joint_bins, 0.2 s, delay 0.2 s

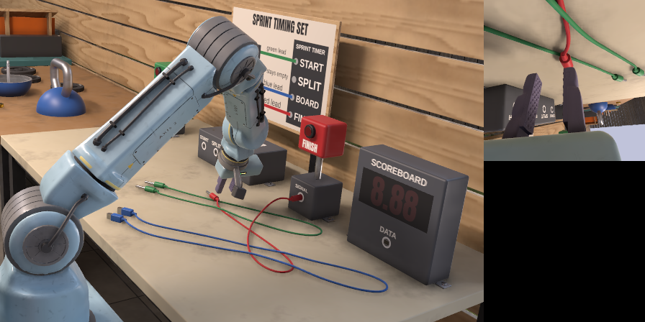R joints 12 43 42 104 -12 34 -72, 559 229 47, 5 47 -88, -99 11 0, 26. Torso joints 438. Base. Camera -223 -891 552, 57 76 -30, 81 -58 8

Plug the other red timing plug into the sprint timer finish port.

124 133 126 128 127 123 130 91 128 128 128 128
